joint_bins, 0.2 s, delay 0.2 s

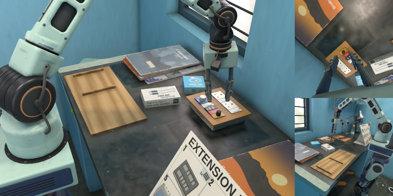R joints -26 40 -30 91 25 48 104, 603 47 137, 13 1 -99, -88 46 -11, 45. Torso joints 436. Base. Camera 63 -614 705, 32 75 -58, 92 -40 0

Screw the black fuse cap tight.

136 104 144 166 130 82 87 83 128 128 128 128
